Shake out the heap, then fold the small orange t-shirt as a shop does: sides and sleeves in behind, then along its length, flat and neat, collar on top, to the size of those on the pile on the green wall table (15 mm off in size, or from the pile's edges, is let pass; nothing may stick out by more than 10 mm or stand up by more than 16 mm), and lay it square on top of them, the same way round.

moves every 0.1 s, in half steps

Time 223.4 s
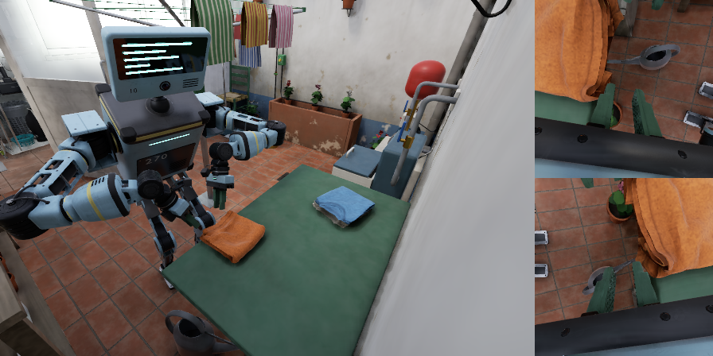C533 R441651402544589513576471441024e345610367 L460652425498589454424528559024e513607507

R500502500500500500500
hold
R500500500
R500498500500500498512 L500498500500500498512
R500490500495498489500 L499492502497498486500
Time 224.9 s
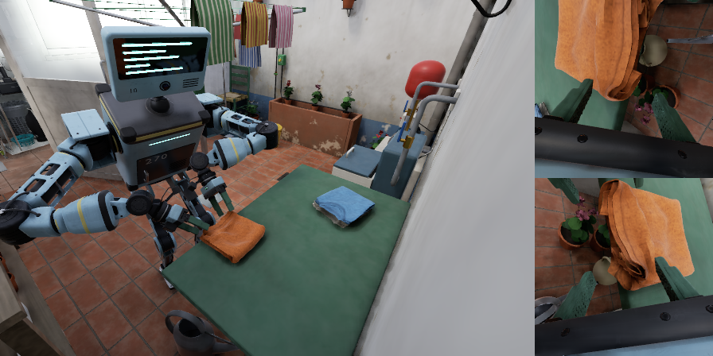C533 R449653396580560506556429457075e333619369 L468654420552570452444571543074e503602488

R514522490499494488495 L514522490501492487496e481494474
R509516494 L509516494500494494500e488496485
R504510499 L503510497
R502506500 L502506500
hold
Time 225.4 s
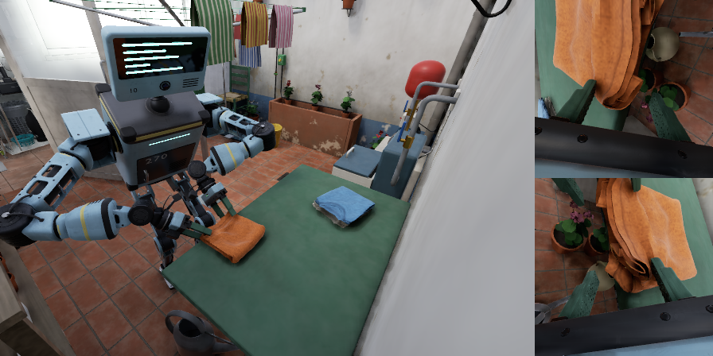C533 R451657395583555508553426459070e332622370 L470658419559567454447574541070e501601484

hold
hold
R500502500 L500502500
R500506500 L500508500
R500508500 L500512500
R500506500 L498510500
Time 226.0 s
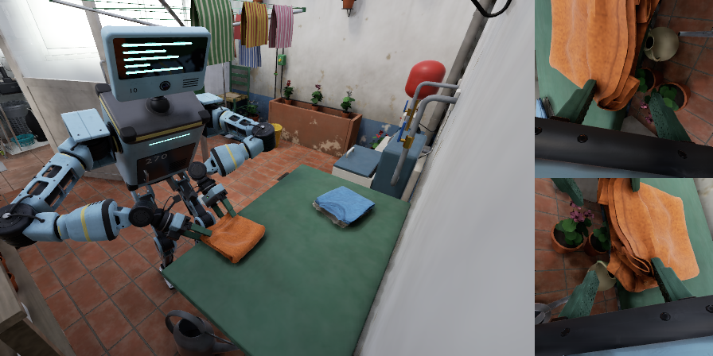C533 R451658395583555508553426459070e332622370 L470660419559567454447574541070e501602484

L498508500
L500506500
R500502500 L500504500
L500502500
L500502500
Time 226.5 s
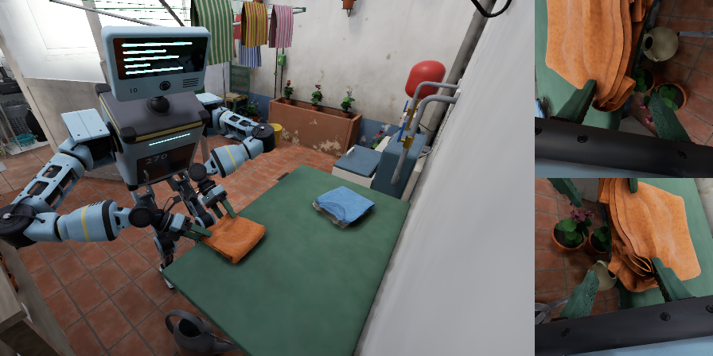C533 R451659395583555508553426459070e332623370 L470661419559567454447574541070e500603484

L500504500
R500502500
L500502500
L500502500
hold
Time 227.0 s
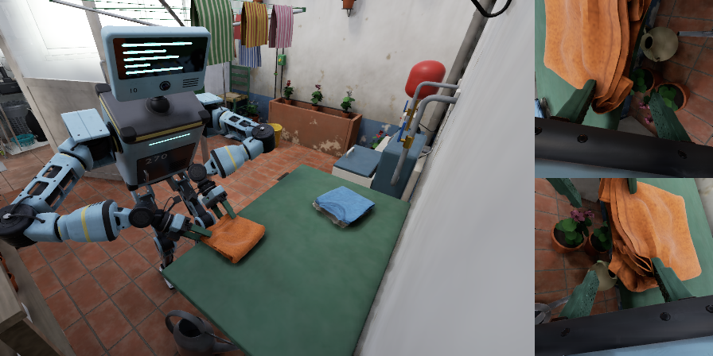C533 R451659395583555508553426459070e332623370 L470661419559567454447574541070e500604484

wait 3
R500502500
R500504500
R500504500 L500502500
R500504500
R500506500
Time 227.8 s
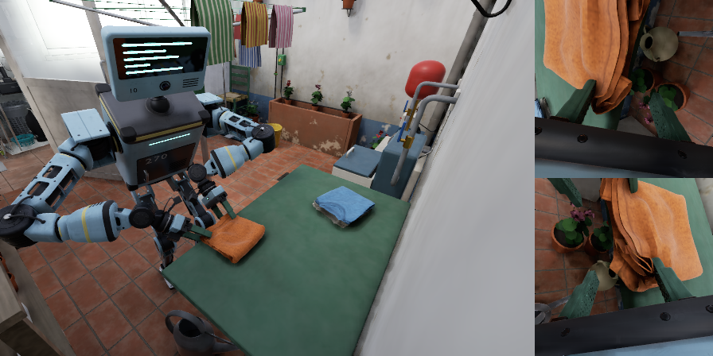C533 R451660395583555508553426459070e332623370 L470662419559567454447574541070e500604484

L500502500
R500504500
hold
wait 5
L500502500
R500502502 L500504500
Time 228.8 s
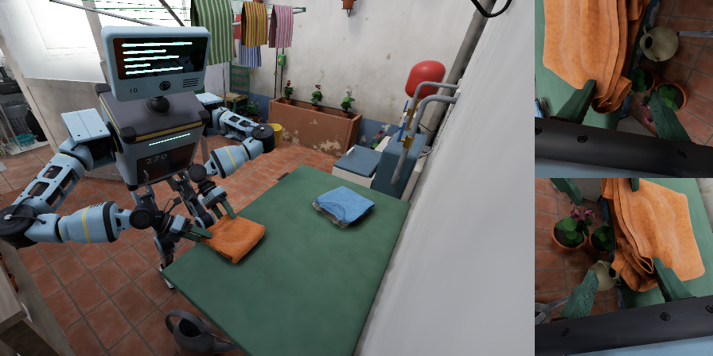C533 R451660394583555508553426459070e332624370 L470662419559567454447574541071e500604484

R499504502 L499504502e500494498
R495502505 L495502503e496486493
R493502504500500500500 L493502506e494484491
R493502506 L493502506502500500500e496482493
R493500506 L493502506
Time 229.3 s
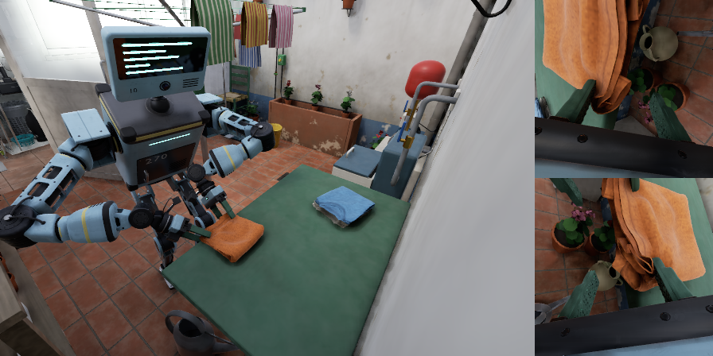C533 R450661395583555508553426459070e331624371 L469662420559567454447575540071e499601482

R493502504 L493502506
R493502504 L493502506
R495502503 L493502506
R497502503
L498502500
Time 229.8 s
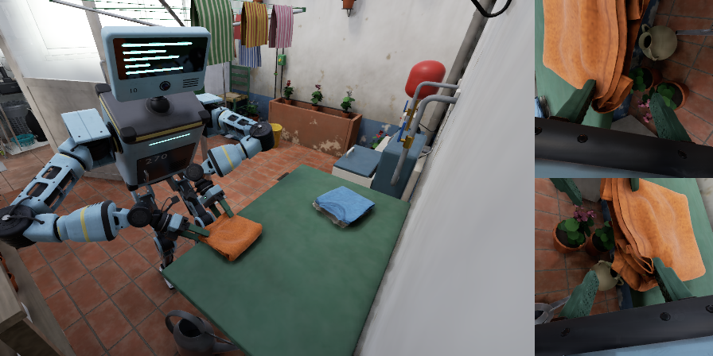C533 R449661397583555508553426459070e330625371 L468662421559566454448575541071e499601482

hold
hold
R497500503 L497502503e500494498
R493500506 L495502503e497486495
R491502506 L493502504e494480491
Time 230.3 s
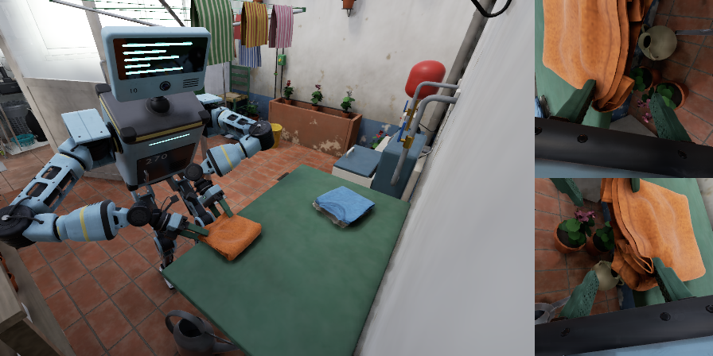C533 R448660397583555508553426459070e329625371 L467662422559566454447575541071e498599481

R493502506 L493502506e494484493
R493500506 L493502506e497494497
R493500504500500500491 L495502505500500502490e498498499
R498498500 L499498502
R501496498500500500487 L503494497500500500482
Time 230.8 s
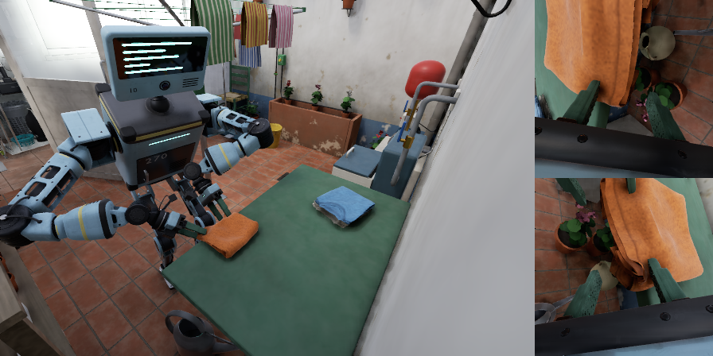C533 R446660398583555508553425460056e328625372 L465661423559567454447575541055e497597480

R505494497 L507494494
R507494494500500502491 L507492494500500500491
R507492494 L507492494
R507494494500500502490 L507492496500500502490
R507492494 L507492496
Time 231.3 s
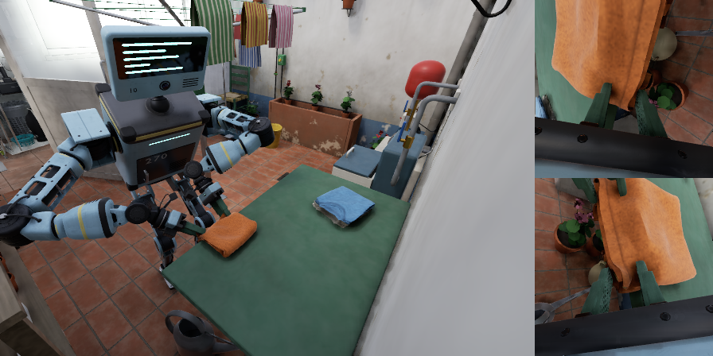C533 R447658398583555508553426460033e329623371 L467659422559567454447575541032e498595481

R507492494500500500490 L505492495502500500490
R507492496 L505492495
R505494497500500500490 L505494497500500500491
R505492497 L507492496
R505492497500500500493 L505492497500500500493
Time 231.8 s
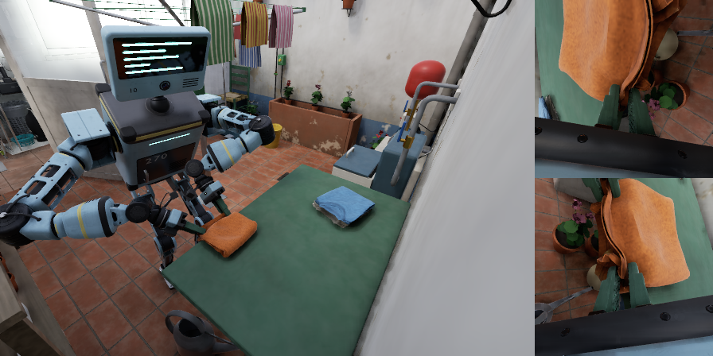C533 R449656397583555508553426460007e330622370 L468657421559567454447574541007e499594482

R507492494500500500493 L505492495500500500493
R505492495 L505492495
R503494497
R502498500
R502500500500502500490
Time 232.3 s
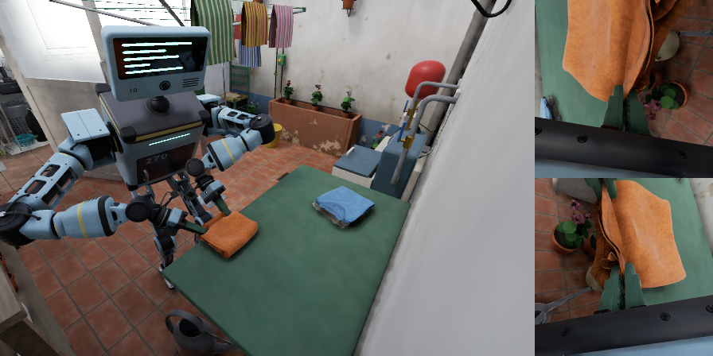C533 R450654396583555508553426460005e331621370 L469656420559567454447574541005e499593482

L502500500
hold
hold
hold
R497502503502498500512 L499502502500500500511
R491504506502498500530 L495504505500498500529
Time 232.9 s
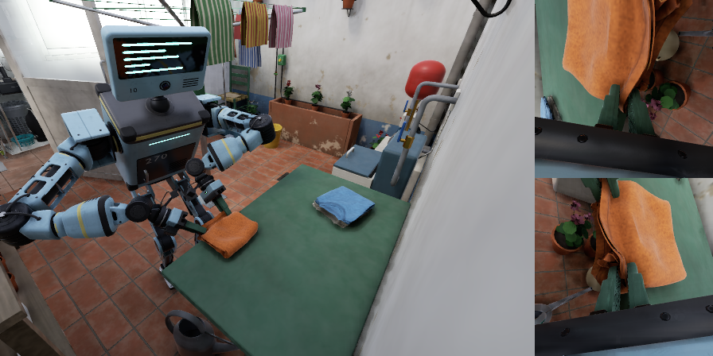C533 R450654396583555508553426459011e331622370 L469656420559567454447574541013e499593482

R487506507 L489504507
R488504509500500500530 L486504508500500500529
R488504509 L488504509500500498500
R490506509498500499530 L490506509497500497530
R493508506497500497500 L491508506497500497500
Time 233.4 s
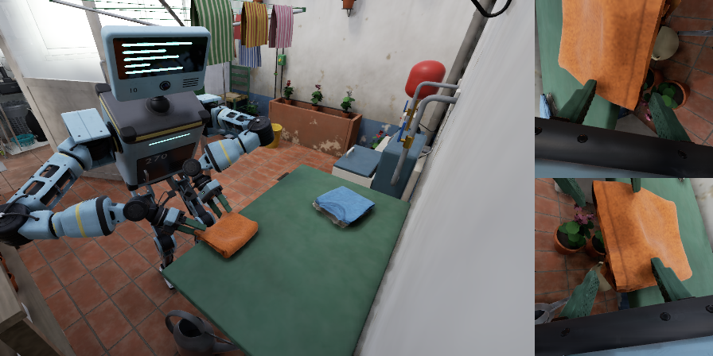C533 R446656399584554508552425460076e328623371 L466657422560565454448576540076e498594480

R497508503497500495529 L495508503497500497528
R500512500497500495500 L500512500497500495500e491498490
R504514499496500493516 L503516497496500493517e491494488
R505514497497500495500 L507514494497500495500e491496490
R505510495497500497500e502506501 L507510494497500497500e497502497
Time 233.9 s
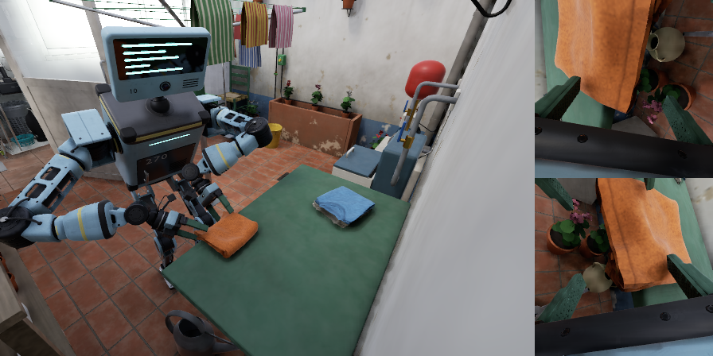C533 R447659398586550507549421462108e327627372 L466660422563561452451579538108e495594478

R503506497497500497500e502500501
R502502500
hold
hold
R501500498 L502500500
R512502491 L513502493
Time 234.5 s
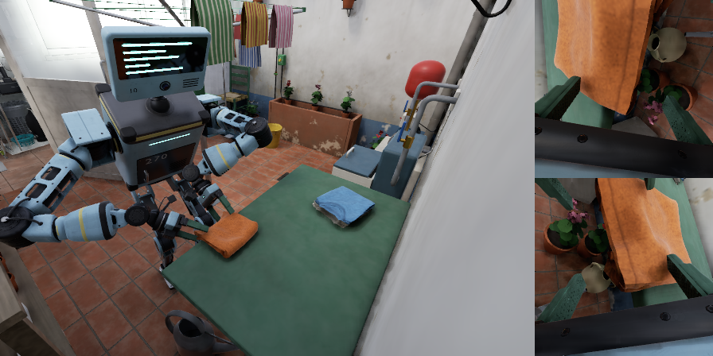C533 R447659398587549506548420463108e327627372 L467661422563561452452580537108e495595478

R523504484 L521506484498500499500
R524506481 L524508481
R523506484 L523508484
R515510488 L515510488
R509514494 L509514494
